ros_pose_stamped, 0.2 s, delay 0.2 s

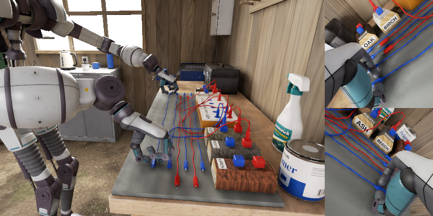R 668 -381 18, 6 -14 -99, 100 0 6, 3, tips 24 41 133, 27 76 135, 9 54 93. L 675 426 19, 7 14 -99, -100 3 -6, 3, tips 24 -41 133, 27 -75 135, 8 -54 93. Base. Camera 741 -882 377, -9 94 -33, 100 9 0
right_pose: {position: {x: 0.6680, y: -0.3808, z: 0.0181}, orientation: {x: 0.708, y: 0.702, z: -0.030, w: 0.071}}
right_gripper: {position: 0.0032}
right_thumb: {thumb_x: 0.0239, thumb_y: 0.0413, thumb_z: 0.1330}
right_index: {index_x: 0.0266, index_y: 0.0756, index_z: 0.1354}
right_middle: {middle_x: 0.0087, middle_y: 0.0542, middle_z: 0.0931}
left_pose: {position: {x: 0.6748, y: 0.4258, z: 0.0191}, orientation: {x: -0.694, y: 0.716, z: 0.025, w: 0.072}}
left_gripper: {position: 0.0032}
left_thumb: {thumb_x: 0.0243, thumb_y: -0.0408, thumb_z: 0.1329}
left_index: {index_x: 0.0268, index_y: -0.0749, index_z: 0.1355}
left_middle: {middle_x: 0.0084, middle_y: -0.0540, middle_z: 0.0927}
base: {forward: 0.0000, left: 0.0000, turn_left: 0.000}

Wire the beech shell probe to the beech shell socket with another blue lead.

right_pose: {position: {x: 0.6680, y: -0.3808, z: 0.0131}, orientation: {x: 0.708, y: 0.702, z: -0.030, w: 0.072}}
right_thumb: {thumb_x: 0.0237, thumb_y: 0.0413, thumb_z: 0.1330}
right_index: {index_x: 0.0266, index_y: 0.0750, index_z: 0.1360}
right_middle: {middle_x: 0.0087, middle_y: 0.0549, middle_z: 0.0926}
left_pose: {position: {x: 0.6748, y: 0.4259, z: 0.0131}, orientation: {x: -0.694, y: 0.716, z: 0.025, w: 0.073}}
left_gripper: {position: 0.0034}
left_thumb: {thumb_x: 0.0239, thumb_y: -0.0409, thumb_z: 0.1329}
left_middle: {middle_x: 0.0083, middle_y: -0.0546, middle_z: 0.0928}
base: {forward: 0.0002, left: -0.0001, turn_left: 0.000}
